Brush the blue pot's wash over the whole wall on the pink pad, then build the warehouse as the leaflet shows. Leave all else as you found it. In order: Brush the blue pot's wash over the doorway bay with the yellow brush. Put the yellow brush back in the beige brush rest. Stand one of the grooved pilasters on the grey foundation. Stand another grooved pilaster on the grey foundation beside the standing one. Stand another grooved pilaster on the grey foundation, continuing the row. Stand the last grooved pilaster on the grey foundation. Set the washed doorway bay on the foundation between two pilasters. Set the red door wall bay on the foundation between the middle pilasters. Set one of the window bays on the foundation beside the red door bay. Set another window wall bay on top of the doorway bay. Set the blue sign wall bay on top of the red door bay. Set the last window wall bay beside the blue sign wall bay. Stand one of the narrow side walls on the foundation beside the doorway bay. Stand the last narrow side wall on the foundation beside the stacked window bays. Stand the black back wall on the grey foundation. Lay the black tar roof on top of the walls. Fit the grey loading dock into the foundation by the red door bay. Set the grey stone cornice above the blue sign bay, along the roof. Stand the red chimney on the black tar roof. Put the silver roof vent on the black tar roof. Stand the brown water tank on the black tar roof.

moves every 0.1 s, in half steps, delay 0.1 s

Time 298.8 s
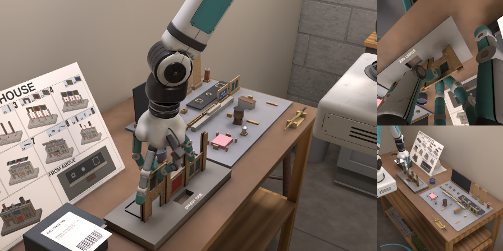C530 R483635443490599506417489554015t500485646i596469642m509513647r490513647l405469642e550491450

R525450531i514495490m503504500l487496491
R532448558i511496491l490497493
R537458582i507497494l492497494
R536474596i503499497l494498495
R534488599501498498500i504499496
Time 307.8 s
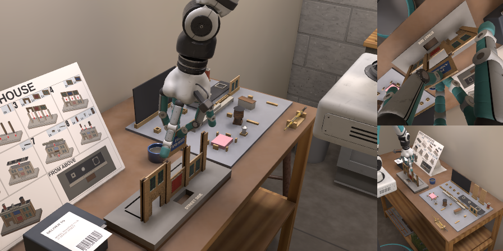C530 R495621460486599500418488555001t500494645i597469642m506508648r494508648l406469644e567479459

hold
hold
R503498502t500512493m490488492
R505498504
hold
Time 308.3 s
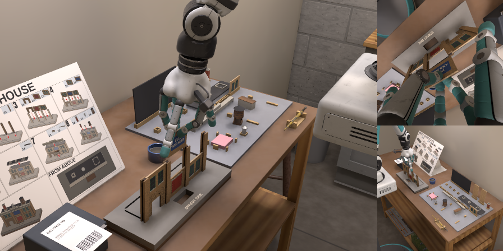C530 R495621460486599500418488555001t500495645i597468642m506508648r494508648l406469644e567479460

hold
hold
hold
R500500500
R500502500
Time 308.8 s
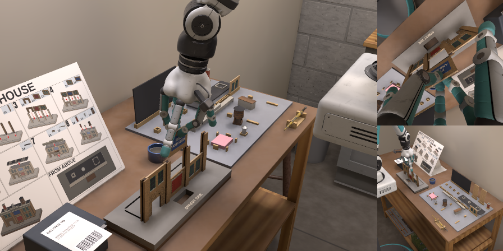C530 R495621460486599500418488555001t500495646i597468642m506508648r494509648l406469644e567479460

R501502498
R503504500
R504506501
R505504504499500502500
R506500505499500504500
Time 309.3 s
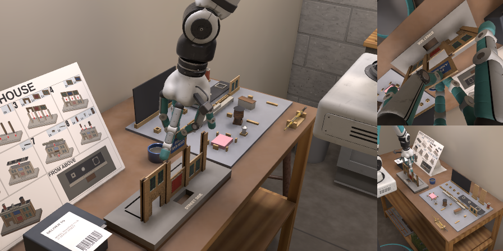C530 R495623460485599500418488555001t500495646i597468642m506508648r494509648l406469644e566480460

R508500503500500503500
R502504497507500498500
R498506493511500495500m490487490
R499506494508500496500
R501506498
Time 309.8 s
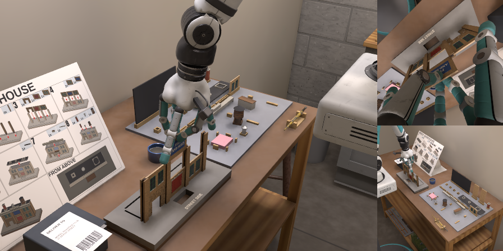C530 R495625459487599505417486555001t500495646i597468642m506508648r494509648l406469644e564481458

R502506501
R503506502
hold
hold
hold
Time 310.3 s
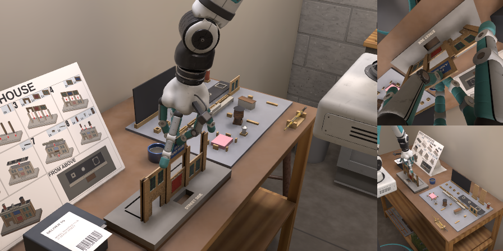C530 R494626459487599505417486555001t500495646i597468642m506508648r494509648l406469644e563481458

R503510500
R503524500m490488490r510490492
R503534500
R502536501
R504530501
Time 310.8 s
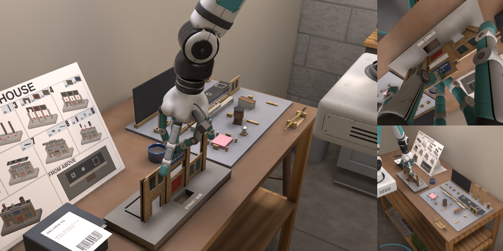C530 R494633459487599505417486555001t500495645i597468642m506509648r494509648l406469644e557485458

R504522501
R504510501
hold
hold
R502500501t500509494m492491493r507492494
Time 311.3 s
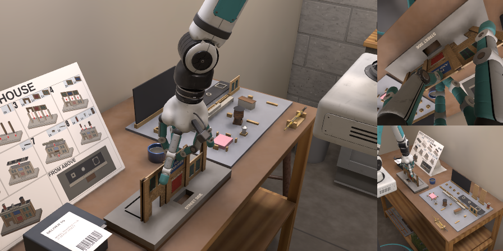C530 R495636459487599505417486555001t500495645i597468642m506509648r494509648l406469644e555486458

R502502501t500503498i501500500m497497498r502497498
Rt500499500m501500500r500501500
hold
Rt500499500m500500499r500500499
Ri499500501m500500499r500500499
